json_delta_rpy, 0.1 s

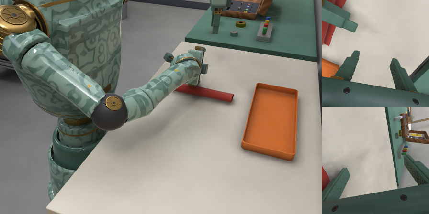R 411 229 68, -10 91 -41, -4 41 91, 105. L 422 327 184, -1 0 -100, -39 92 1, 60. Base. Camera 739 -704 591, -37 72 -59, 89 46 0

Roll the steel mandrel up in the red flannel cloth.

{"right": {"grip": 0.99}}
